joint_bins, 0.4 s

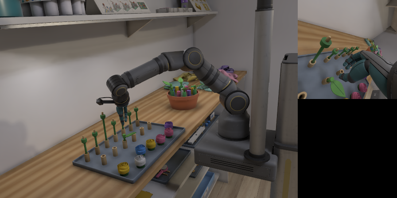R joints -30 37 24 72 -49 92 122, 463 259 127, 3 0 -100, 45 -89 2, 22, tips 12 22 105, 21 57 105, 6 57 106. Torso joints 538. Base. Camera -167 1029 524, 51 -81 -30, -85 -51 -8

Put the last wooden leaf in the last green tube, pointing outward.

122 135 127 124 128 129 134 72 128 128 128 128 128 128 128 128 128 128 128 128 128
